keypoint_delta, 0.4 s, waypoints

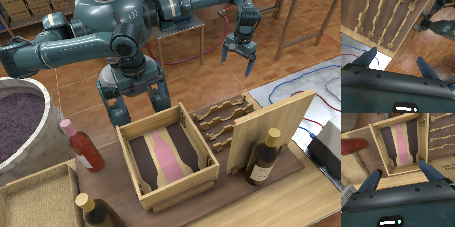R -129 499 465, 0 100 0, 92 0 39, 110. L 207 620 745, -8 100 -1, -66 -4 75, 110. Base. Camera 876, -7 77 64, 100 9 0

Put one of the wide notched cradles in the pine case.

R500500500 L470503477552506524481495480 B500500500
